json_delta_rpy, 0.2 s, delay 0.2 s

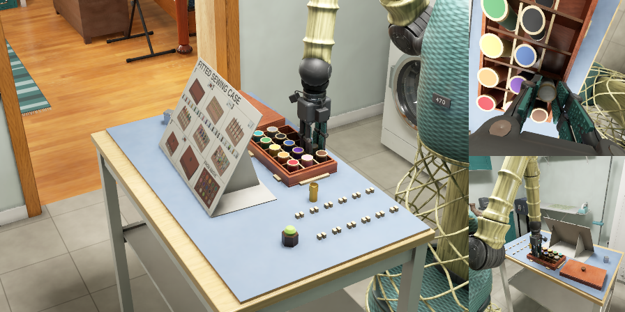R 489 -203 71, 0 0 -100, -99 14 0, 30. Base. Camera 1631 1028 1032, -49 -70 -51, -81 59 -3

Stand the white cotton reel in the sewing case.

{"arm": {"grip": 0.36}}
